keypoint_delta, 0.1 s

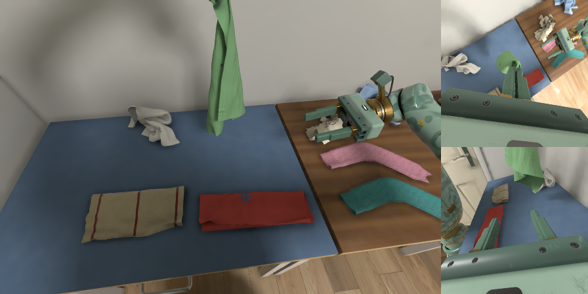R 229 354 340, -96 25 -10, -10 0 100, 60. L -7 86 349, 33 89 32, 79 -8 -61, 2. Base. Head 0 52. Camera 1291, 0 79 62, 100 0 0

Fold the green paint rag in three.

R500500500 L496501499512495501503500502 B500500500 E500500
